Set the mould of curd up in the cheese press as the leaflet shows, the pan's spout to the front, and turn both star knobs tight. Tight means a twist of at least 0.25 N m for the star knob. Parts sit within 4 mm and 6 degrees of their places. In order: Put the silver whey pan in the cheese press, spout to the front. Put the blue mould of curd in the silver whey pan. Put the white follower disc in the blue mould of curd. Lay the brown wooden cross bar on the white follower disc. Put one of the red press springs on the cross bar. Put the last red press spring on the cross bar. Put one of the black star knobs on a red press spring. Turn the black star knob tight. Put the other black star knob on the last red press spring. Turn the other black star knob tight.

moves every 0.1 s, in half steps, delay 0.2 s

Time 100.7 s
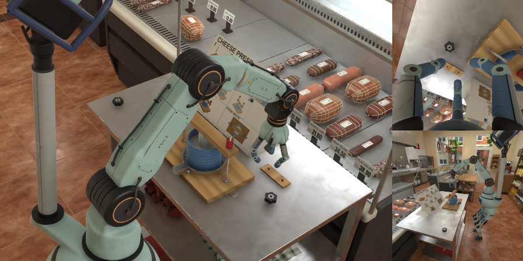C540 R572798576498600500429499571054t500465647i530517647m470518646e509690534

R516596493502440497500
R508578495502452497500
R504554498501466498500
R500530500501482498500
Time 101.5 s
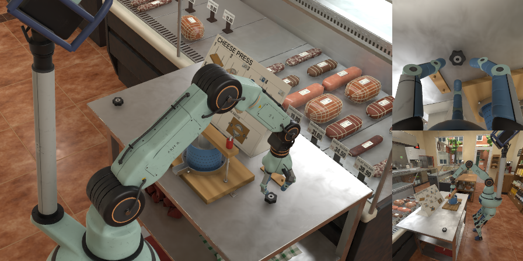C540 R577824574500600501402500521054t500465647i530517647m470518646e522705540

R502534497
R502546497
R501546498
R500544500
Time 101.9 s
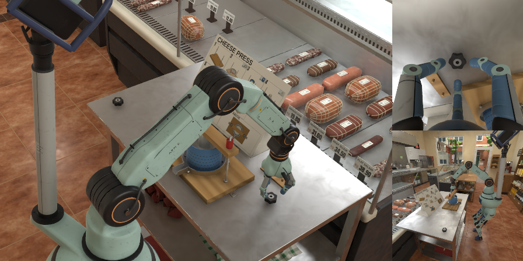C540 R578829573500600501402500521054t500465647i530517647m470518646e523706540

R500536500
R500520500
hold
hold
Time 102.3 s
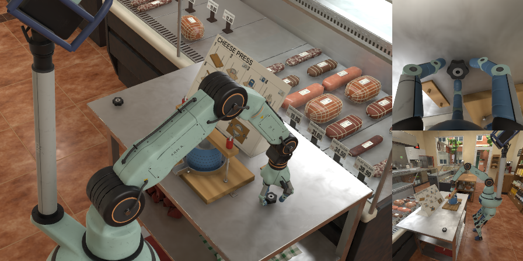C540 R578837573500600501402500521054t500465647i530517647m470518646e526712542

Rt500505500i496498500m504497500
hold
Rt500505500i496498500
Rt500505500i496498500m504498500
Rt500505500i496498500m504498500
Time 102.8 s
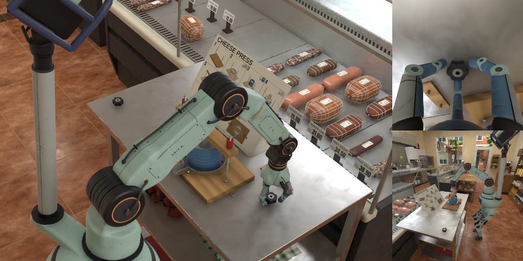C540 R578837573500600501402500521047t500469647i528516647m472516646e526712542

Rt500505500i496498500m504498500
Rt500499500i500499500m501499500
Rt500508497i490494496m510494496
Rt500516493i480488490m520489490
Rt500523490i473484485m526485485
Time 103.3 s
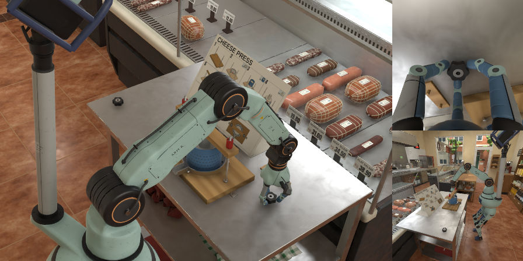C540 R578837573500600501402500521040t500473647i525515647m476514647e526712542

hold
Rt500515494i481489491m518489492
Rt500514494m517490492
hold
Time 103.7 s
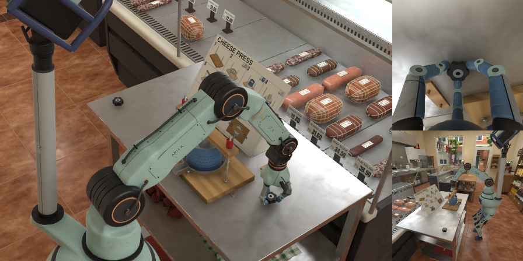C540 R578837573500600501402500521036t500475646i523514646m478513646e526712542

hold
R500478500
R497454501500498500500
R489438503500494500500
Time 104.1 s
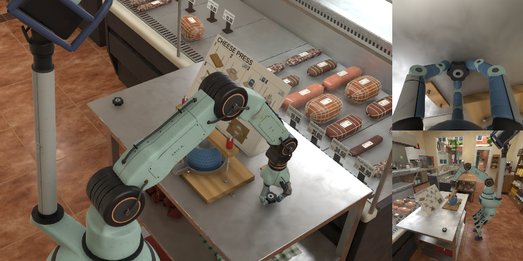C540 R578837573500600501402500521037t500474646i523514646m477513646e526712542

R481428507500492500500
R474416512499488502500
R468408514499484502500t500516494i481488491m519489491
R466406514500482500500t500518493i478486489m522488489
